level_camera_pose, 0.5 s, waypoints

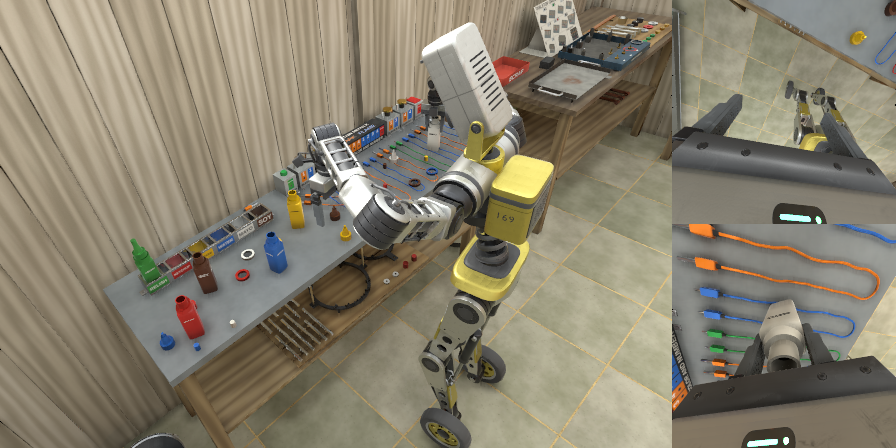R 334 994 1734, 0 100 0, 92 0 -39, 50. L -70 735 913, 0 100 0, 59 0 81, 110. Base. Camera 1095, -6 65 76, 100 9 0
R583749683500600500592500461050 L482684478500600500559500581110 B500500500

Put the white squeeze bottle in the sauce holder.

R584740683500600500592500461044
